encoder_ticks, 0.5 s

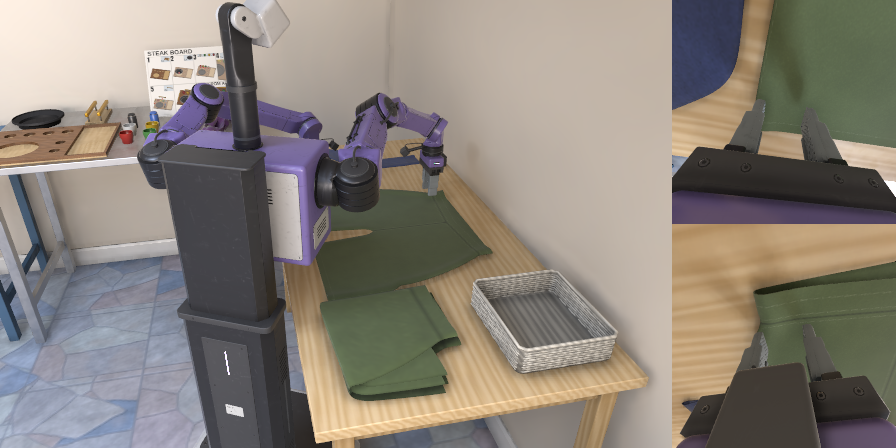R joints 109 -7 -35 54 60 -76 59, 642 -343 39, 0 0 -100, -89 -46 0, 45. L joints 107 10 55 74 95 78 -33, 564 43 39, 0 0 -100, -89 -45 0, 45. Torso joints 667. Base. Camera -990 -528 815, 83 26 -49, 29 -96 -2
3285,1967,1655,2667,2736,1180,2717,45,3266,2166,2677,2889,3127,2938,1675,45,667,0,0,2048

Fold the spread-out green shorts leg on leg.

3281,1968,1657,2663,2735,1185,2715,45,3260,2165,2676,2883,3126,2934,1678,45,667,0,0,2048
